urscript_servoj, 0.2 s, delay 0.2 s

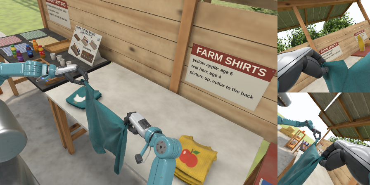R joints 87 52 -28 89 127 -74 -31, 537 -208 340, 11 65 -75, 23 72 66, 0, tips 15 43 122, 21 56 125, 5 55 124. L joints 145 54 -93 117 73 -47 71, 556 103 390, 43 -49 -76, -80 18 -57, 0, tips 16 -43 122, 21 -56 125, 4 -53 123. Torso joints 165. Base. Camera 154 -577 906, 61 52 -60, 67 -74 4
servoj([1.5196, 0.9035, -0.4943, 1.5558, 2.2154, -1.2953, -0.5455]) # right
rq_move(255) # right
set_thumb([0.015, 0.043, 0.122]) # right
set_index([0.021, 0.056, 0.125]) # right
set_middle([0.005, 0.055, 0.124]) # right
servoj([2.5310, 0.9373, -1.6194, 2.0463, 1.2731, -0.8141, 1.2401]) # left
rq_move(255) # left
set_thumb([0.016, -0.043, 0.122]) # left
set_index([0.021, -0.056, 0.125]) # left
set_middle([0.004, -0.053, 0.123]) # left
set_torso([0.165])
set_base([0.000, 0.000, 0.0000])

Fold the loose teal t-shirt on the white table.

servoj([1.3619, 0.9539, -0.4991, 1.7074, 2.1320, -1.1757, -0.5591]) # right
set_thumb([0.017, 0.057, 0.116]) # right
set_index([0.020, 0.045, 0.120]) # right
set_middle([0.004, 0.052, 0.123]) # right
servoj([2.4482, 0.9911, -1.6594, 2.1384, 1.1547, -0.8263, 1.2956]) # left
set_thumb([0.017, -0.056, 0.116]) # left
set_index([0.020, -0.045, 0.120]) # left
set_middle([0.004, -0.051, 0.122]) # left
